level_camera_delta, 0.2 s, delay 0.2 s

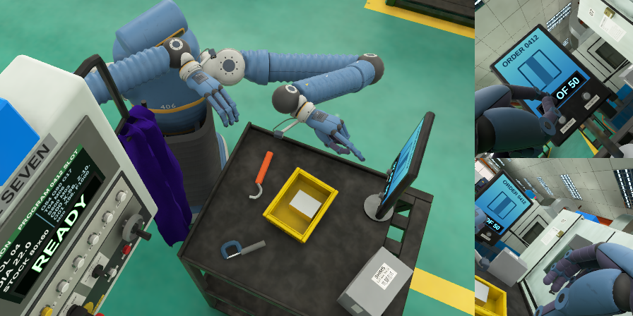R -59 958 644, 42 76 -50, 44 -65 -62, 55, tips 15 6 144, 23 76 142, 6 76 142, -10 77 137. L 280 1052 571, 58 68 -45, -53 73 42, 0, tips 35 -90 106, 30 -119 142, 5 -31 68, -9 -29 61. Camera 1209, -3 88 47, 100 3 0

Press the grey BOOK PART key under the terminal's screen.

R501500500500500500499t500499500i500499500r500500500 L500500500500500500587t482607536i494508501m500436575r498452575
